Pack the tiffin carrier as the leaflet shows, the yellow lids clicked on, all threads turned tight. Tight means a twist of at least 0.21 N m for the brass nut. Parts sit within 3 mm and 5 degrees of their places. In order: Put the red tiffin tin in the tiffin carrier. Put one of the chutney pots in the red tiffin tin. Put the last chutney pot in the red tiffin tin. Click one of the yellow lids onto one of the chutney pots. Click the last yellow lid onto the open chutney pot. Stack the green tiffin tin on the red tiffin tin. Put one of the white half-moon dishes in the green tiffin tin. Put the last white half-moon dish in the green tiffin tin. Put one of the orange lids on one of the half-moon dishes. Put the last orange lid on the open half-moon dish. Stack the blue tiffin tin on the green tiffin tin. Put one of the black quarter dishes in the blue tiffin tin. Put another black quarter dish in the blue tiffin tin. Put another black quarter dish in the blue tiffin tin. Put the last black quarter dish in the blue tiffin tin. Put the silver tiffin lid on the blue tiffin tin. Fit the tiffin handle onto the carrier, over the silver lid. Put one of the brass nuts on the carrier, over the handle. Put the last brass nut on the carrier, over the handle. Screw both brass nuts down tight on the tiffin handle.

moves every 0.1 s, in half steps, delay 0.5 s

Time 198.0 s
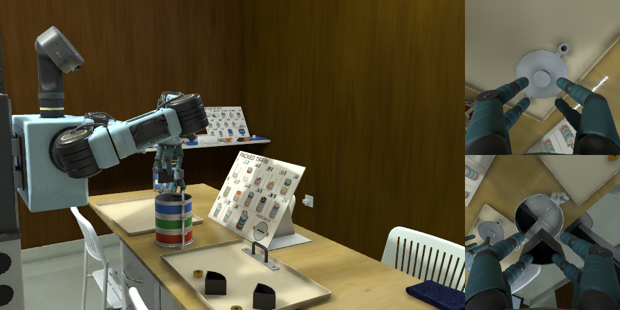C509 R447571596493600500474498403051t519466631i519534631m481523630r481477630e470517522 L444608658500600500543500590039t519528631i519472631m481472631r481528631e369535659

R499500497
hold
hold
hold
R500500496
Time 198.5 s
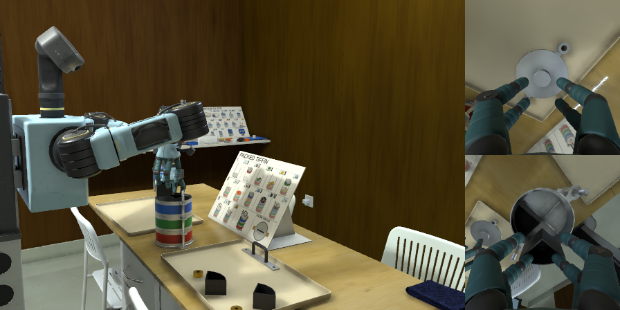C509 R447577597494600501474499403051t519466631i519534631m481523630r481477630e471520522 L444608658500600500543500590039t519528631i519472631m481472631r481528631e369535659

R501500494
hold
hold
R499498497
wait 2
R499508497m500506501r500495501
R501518498m500508502r500493502
R501530498m500511502r500491503
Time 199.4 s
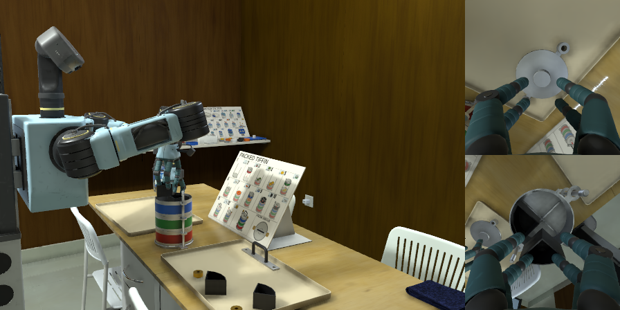C509 R447577596494600501474499403051t519466631i519534631m481523630r481477630e471520522 L444608658500600500543500590039t519528631i519472631m481472631r481528631e369535659

R499538497m500513502r500488503
R498542499m500516502r500486503
R496542498m500518501r500483501
R499534497
R499528497
R499522497
R497518496
